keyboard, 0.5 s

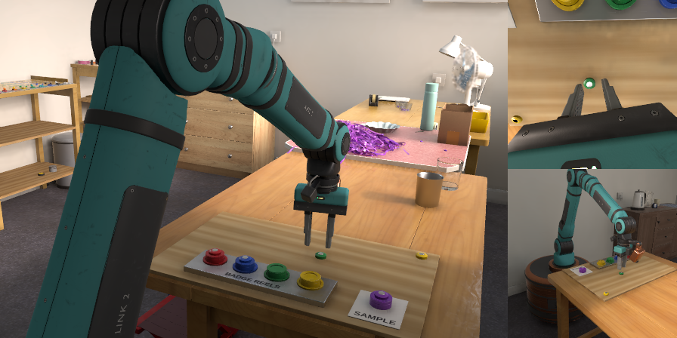R 153 457 998, -1 100 -1, -97 0 22, 34. Camera 508, 1 29 96, 100 -3 0

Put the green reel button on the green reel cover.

> d3 f6 w1
